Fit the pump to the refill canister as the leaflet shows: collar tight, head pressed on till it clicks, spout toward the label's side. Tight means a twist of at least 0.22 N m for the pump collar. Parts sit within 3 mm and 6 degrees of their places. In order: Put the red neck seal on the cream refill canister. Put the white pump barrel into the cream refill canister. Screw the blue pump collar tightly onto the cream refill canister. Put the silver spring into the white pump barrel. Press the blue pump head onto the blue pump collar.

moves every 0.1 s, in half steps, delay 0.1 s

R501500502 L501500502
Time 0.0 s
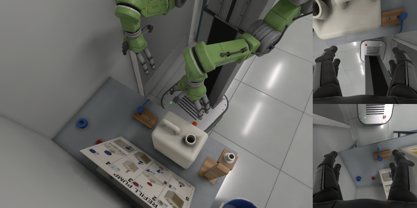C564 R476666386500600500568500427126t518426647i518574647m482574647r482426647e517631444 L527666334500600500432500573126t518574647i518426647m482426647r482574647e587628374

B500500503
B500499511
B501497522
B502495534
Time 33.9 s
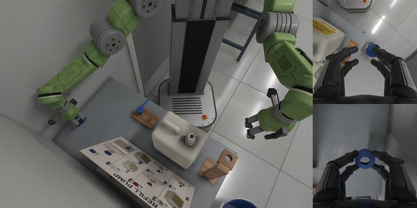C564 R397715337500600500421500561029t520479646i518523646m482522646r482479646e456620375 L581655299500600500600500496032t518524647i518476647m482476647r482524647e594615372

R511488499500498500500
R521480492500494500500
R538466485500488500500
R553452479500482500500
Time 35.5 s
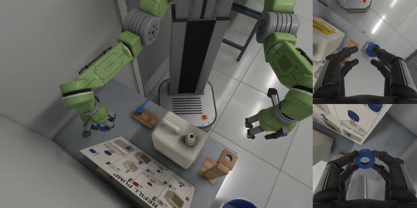C564 R445673314499600499400499506029t519479647i518523646m482523646r482479646e486616380 L581655299500600500600500496032t518524647i518476647m482476647r482524647e594615372

R595450477501472498500i501483494m501484495r501515495
R598456480501474498500i501483494m501484495r501515495
R601460483501474498500i501483494m501484495r501515495
R603464486501474498500i501483494m501484495r501515495
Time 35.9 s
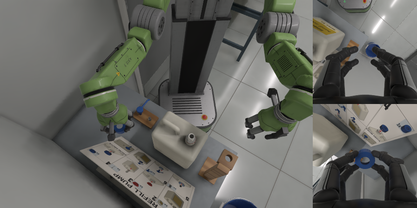C564 R465662309499600500401499486029t519479647i518523646m482523646r482479646e492611380 L581655299500600500600500496032t518524647i518476647m482476647r482524647e594615372

R604470488501474498500i502483494m502484495r502515495
R605476491501474498500i502483494m502484495r502515494
R607478493501476498500i502483494m502484495r502515494
R608480496501476498500i502483494m502484495r502515495
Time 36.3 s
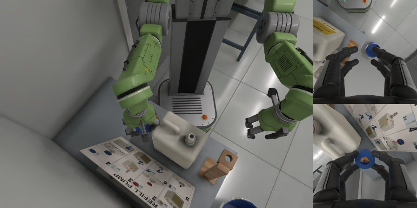C564 R486656305499600500405499467029t519479647i518523646m482523646r482479646e498609381 L582655299500600500600500496032t518524647i518476647m482476647r482524647e594615372

R607482498501474498500i502483494m502484495r502515495
R606480497501474498500i502483494m502484495r502515495
R595482496501478498500i502483494m502484495r502515495
R583486496499482497500i502483494m502484495r502515495
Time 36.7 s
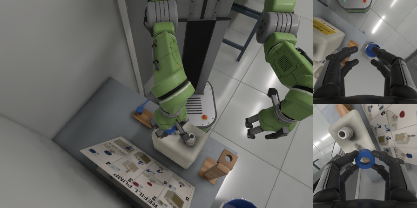C564 R509652304499600500413499451029t519479647i518523646m482523646r482479646e503606379 L582655299500600500600500496032t518524647i518476647m482476647r482524647e594615372

R559490497499486497500i502483494m502484495r502515495
R535492500501490498500i502483494m502484495r502515495
R516494501i502483494m502484495r502515495
Ri502483494m502484495r502515495
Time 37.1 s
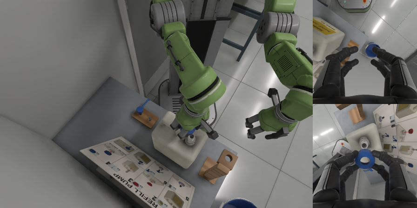C564 R523650303500600500419500441029t519479647i518523646m482523646r482479646e507605376 L582655299500600500600500496032t518524647i518476647m482476647r482524647e594615372

Ri502483494m502484495r502515495
Ri502483494m502484495r502515495
Ri502483494m502484495r502515495
Ri502483494m502484495r502515495
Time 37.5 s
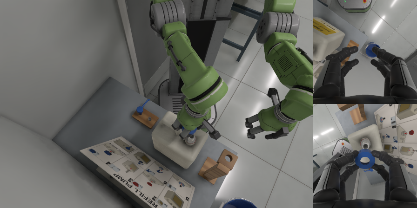C564 R523650303500600500419500441029t519479647i518523646m482523646r482479646e507605376 L582655299500600500600500496032t518524647i518476647m482476647r482524647e594615372

R503504497i502483494m502484495r502515495
R510516488i502483494m502484495r502515495
R514528481i502483494m502484495r502515495
R515542479i502483494m502484495r502515495
R511540485498500499500i502483494m502484495r502515495
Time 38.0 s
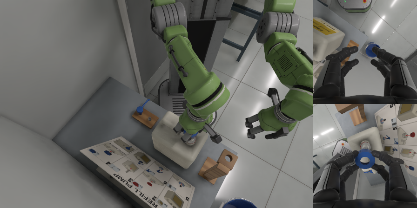C564 R525653300500600501419501441029t519479647i518523646m482523646r482479646e508606373 L582655299500600499600500496032t518524647i518476647m482476647r482524647e594615372

R504530495i502483494m502484495r502515495
R499520502i502483494m502484495r502515495
R499516504i502483494m502484495r502515495
R499510504i502483494m502484495r502515495
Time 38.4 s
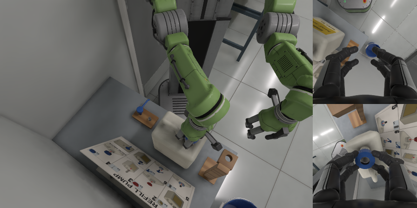C564 R526660298500600500419500441029t519479647i518523646m482523646r482479646e509610372 L582655299500600500600500496032t518524647i518476647m482476647r482524647e594615372

Ri502483494m502484495r502515495
Ri502483494m502484495r502515495
Ri502483494m502484495r502515495
Ri502483494m502484495r502515495
Ri502483494m502484495r502515495
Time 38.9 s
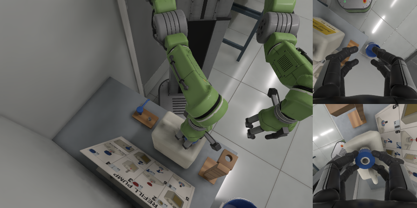C564 R526662298500600500419500441029t519479647i518523646m482523646r482479646e509611372 L582655299500600500600500496032t518524647i518476647m482476647r482524647e594615372

Ri502483494m502484495r502515495
Ri502483494m502484495r502515495
Ri502483494m502484495r502515495
Ri502483494m502484495r502515495
Ri502483494m502484495r502515495
Ri502483494m502484495r502515495
R499500502t498511496i502483494m502484495r502515495
R499508502i502483494m502484495r502515495
R499514502i502483494m502484495r502515495
R499518502i502483494m502484495r502515495
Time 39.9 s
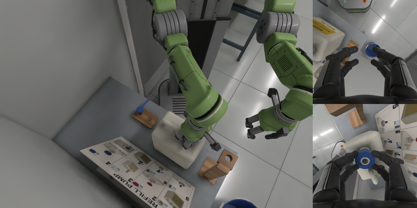C564 R526662298500600500419500441029t519478647i518523646m482523646r482479646e509611372 L582655299500600500600500496032t518524647i518476647m482476647r482524647e594615372

R501518503500504500500i502483494m502484495r502515495
R501512503500524500500i502483494m502484495r502515495
R499504502500548500500i502483494m502485495r502515495
R499500504500576500500i502484494m502484495r502515495
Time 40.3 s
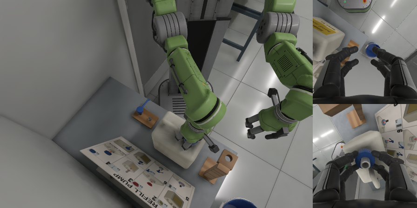C564 R526666298500600500415500447029t519478646i518523646m482522646r482479646e509613372 L582655299500600500600500496032t518524647i518476647m482476647r482524647e594615372

R499500504499598502500i502483494m502485495r502515495
R499500504499610502500i502483494m502485495r502515494
R499500504500612500500i502483494m502485495r502515494
R499500504498612499500i502484495m502485496r502515495
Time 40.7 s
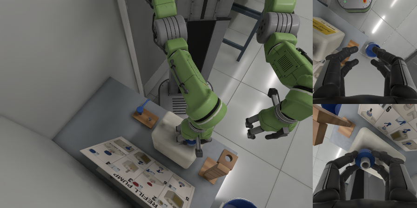C564 R526666298500600500401500510029t519478647i518523646m482522646r482478646e509616372 L582655299500600500600500496032t518524647i518476647m482476647r482524647e594615372

R499500504500610500500i502484494m502485495r502515495
R499500504500610500500i502484494m502485495r502515495
R499500504500612500500i502484495m502485496r502516495
R499500504500612500500i502484495m502485496r502516495
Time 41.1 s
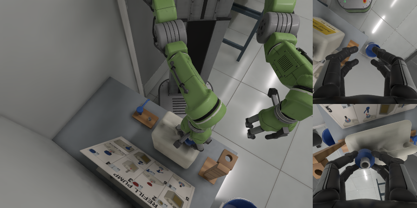C564 R526666298500600500440500580029t519478647i518522646m482522646r482478646e509620372 L582655299500600500600500496032t518524647i518476647m482476647r482524647e594615372

R499500504500610500500i502484495m502486496r502516495
R499500504500610500500i502484495m502485496r502516495
R499500504500612500500i502484494m502485495r502516494
R499500504500612500500i502484494m502486495r502516494
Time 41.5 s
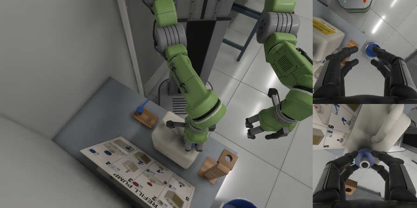C564 R526666298500600499517500599029t519478647i518522646m482522646r482478646e509623371 L582655299500600500600500496032t518524647i518476647m482476647r482524647e594615372

R499500504502612501500i502484494m502486495r502516494
R499500504502612501500i502484495m502486496r502516495
R499500504500610500500i502484495m502485496r502516495
R499500504500610500500i502484495m502485496r502516495
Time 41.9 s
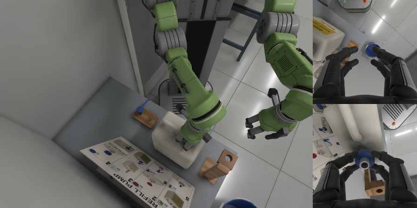C564 R526666298500600500589500545029t518478647i518522646m482522646r482478646e509627370 L582655299500600500600500496032t518524647i518476647m482476647r482524647e594615372

R499500504500610500500i502484495m502485496r502516495
R499500504500612500500i502484494m502485495r502516494
R499500504500612500500i502484494m502485495r502516494
R499498504500612500500i502484495m502485495r502516495
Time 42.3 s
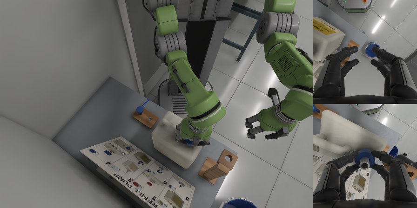C564 R526667298500600500597500476029t518478646i518523646m482523646r482478646e509629369 L582655299500600500600500496032t518524647i518476647m482476647r482524647e594615373

R499498504500610500500i502484495m502485495r502515495
R501498504500610500500i502483495m502484495r502515495
R499498502500612500500i502483494m502484495r502515495
R499498502500612500500i502483494m502484495r502515495
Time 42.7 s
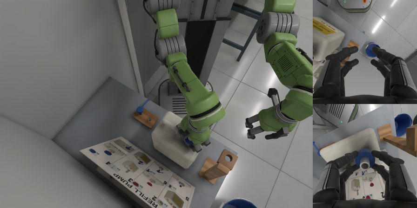C564 R526667298500600500548500413029t518478646i518523646m482523646r482479646e510631368 L582655299500600500600500496032t518524647i518476647m482476647r482524647e594615372

R499498502500610500500i502483494m502484495r502515495
R499498502500610500500i502483494m502484495r502515495
R499498502500604500500i502483494m502484495r502515495
R499498502500566500500t499512497i502483494m502484495r502515495
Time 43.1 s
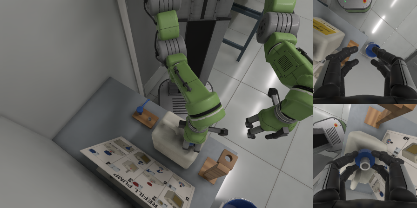C564 R526667298500600500469500405029t518478646i518523646m482523646r482479646e510632368 L582655299500600500600500496032t518524647i518476647m482476647r482524647e594615372

Ri502483495m502484495r502515495
Ri502483494m502484495r502515494
R499498504500500500500t499512496i502483494m502485495r502516494
Ri502483494m502484495r502516494
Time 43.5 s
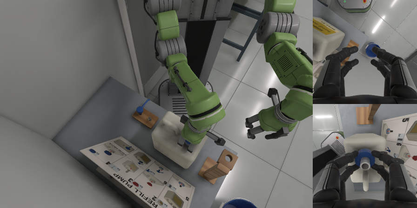C564 R526667298500600500443500418029t519478647i518523646m482522646r482479646e510632368 L582655299500600500600500496032t518524647i518476647m482476647r482524647e594615372

Ri502483494m502484495r502515495
Rt499509497i502487496m502488496r502512496
R499496502t500503499i501496499m501496499r501504499
R499496502500498500500t500499500i500501500m500501500r500499500
R499494502t500499500i500501500m500501500r500499500
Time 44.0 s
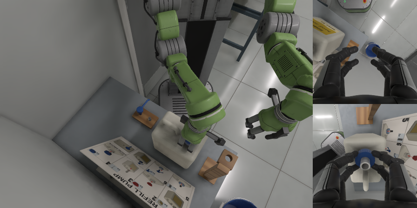C564 R526667298500600500443500418030t519478647i518523646m482523646r482478646e510632368 L582655299500600500600500496032t518524647i518476647m482476647r482524647e594615372

R499494502500490500500t499498500i500502500m500502500r500498500
R499494502500456500500t499498500i500502500m500502500r500498500
R499496502500420500500t499494500i500505500m500506500r500495500
R499498504500404500500t500493499i500506500m500507500r500493500
